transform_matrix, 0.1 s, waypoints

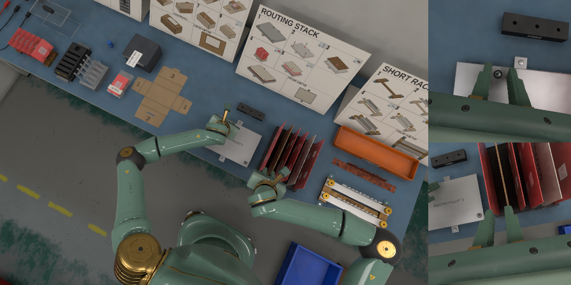R 457 26 171, 54 2 -84, 4 -100 1, 17. L 589 241 36, 53 -3 -85, -6 -100 -1, 25. Base. Camera 290 151 1101, 18 9 -98, 48 -87 0
right matrix: 0.840 0.039 0.542 0.457 0.036 -0.999 0.017 0.026 0.542 0.005 -0.840 0.171; gripper: 0.017
left matrix: 0.848 -0.060 0.526 0.589 -0.053 -0.998 -0.027 0.241 0.527 -0.005 -0.850 0.036; gripper: 0.025
base: 0.000 0.000 0.000

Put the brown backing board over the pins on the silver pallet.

right matrix: 0.840 0.039 0.542 0.457 0.036 -0.999 0.017 0.025 0.542 0.005 -0.840 0.170
left matrix: 0.849 -0.062 0.525 0.590 -0.058 -0.998 -0.024 0.241 0.525 -0.010 -0.851 0.036
